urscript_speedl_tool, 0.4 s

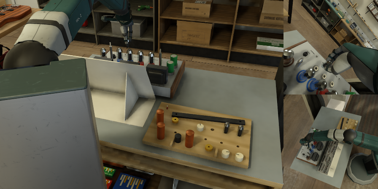R -88 582 1262, 0 100 -1, 22 1 98, 14, tips 15 32 124, 24 60 125, 7 61 125. Base. Camera 767, -2 59 81, 100 3 0

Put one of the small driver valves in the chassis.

speedl(in_tool([0.004, 0.004, 0.060, 0.00, 0.00, 0.00]), a=5)
rq_move(255)
set_thumb([0.000, 0.000, 0.000])
set_index([0.000, 0.000, 0.000])
set_middle([0.000, 0.000, 0.000])
set_base([0.000, 0.000, 0.000])
